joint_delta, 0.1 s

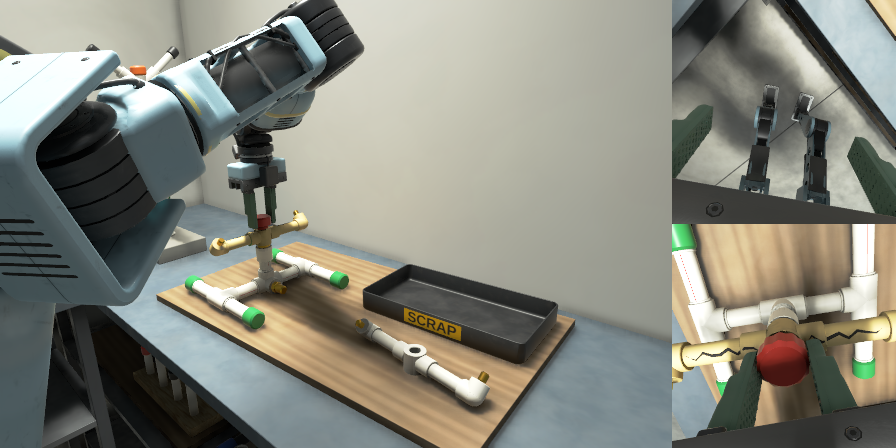R joints 141 32 -130 89 -65 68 166, 554 -228 973, 0 0 -100, 85 -53 0, 37. L joints 120 32 -78 126 103 -99 95, 352 99 1053, 0 0 -100, 0 -100 0, 110. Torso joints 434. Base. Camera -303 -540 1235, 94 17 -30, 17 -98 -4

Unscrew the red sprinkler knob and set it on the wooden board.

R492501503498494498471463 L500500500498500500499500
